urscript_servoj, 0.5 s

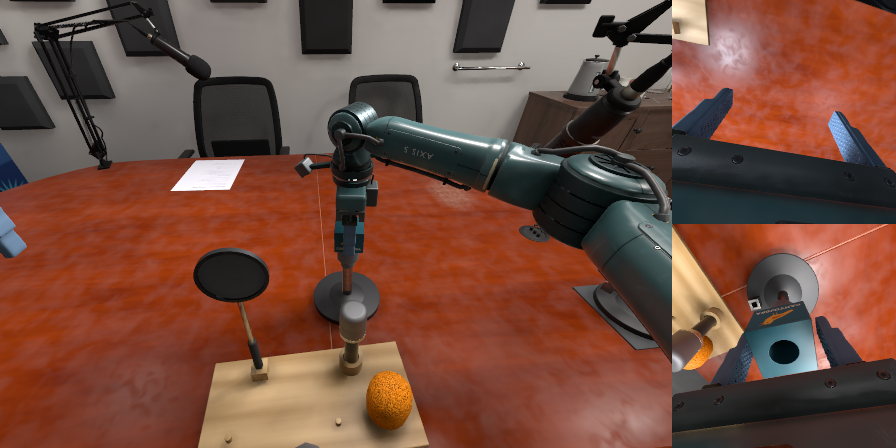R joints 92 17 -86 70 -91 94 -28, 549 -73 182, 1 0 -100, 99 -15 1, 69. L joints 132 71 -110 100 -74 107 -152, 401 399 314, 0 0 -100, 0 100 0, 110. Torso joints 330. Base. Camera 117 -8 524, 81 -7 -58, -9 -100 0
servoj([1.5991, 0.2974, -1.5002, 1.2266, -1.5816, 1.6479, -0.4941]) # right
rq_move(94) # right
servoj([2.3048, 1.2462, -1.9284, 1.7394, -1.2902, 1.8702, -2.6467]) # left
rq_move(0) # left
set_torso([0.330])
set_base([0.000, 0.000, 0.0000])

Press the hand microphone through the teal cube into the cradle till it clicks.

servoj([1.6606, 0.2955, -1.4690, 1.2321, -1.5419, 1.7132, -0.4980]) # right
set_base([0.000, 0.000, -0.0001])
